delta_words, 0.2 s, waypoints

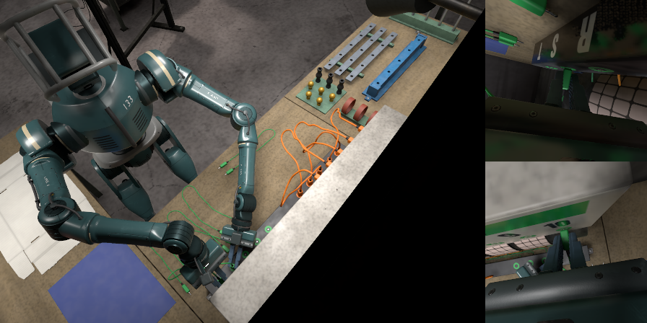R -135 865 132, 37 86 -35, -69 0 -73, 11. L -129 1063 220, -24 49 -84, 96 0 -27, 11. Base. Camera 1134, -8 86 50, 100 9 0

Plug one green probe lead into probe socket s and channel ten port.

R right 10 up 1 near 10 tipnear 1 tipright 1 close 11 L down 1 near 1 tipaway 0 close 11 B499500500
